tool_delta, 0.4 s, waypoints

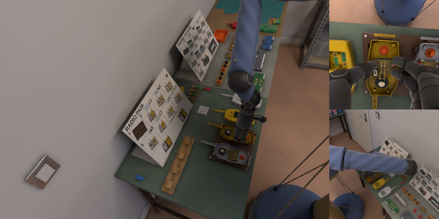R 245 930 549, -1 100 0, -41 -1 -91, 33, tips 0 -28 176, 15 27 178, -15 28 178. Base. Camera 979, -12 78 62, 99 15 0

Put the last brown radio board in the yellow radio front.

R501501500500500500504t500497500i500503500m500502500 B500500500
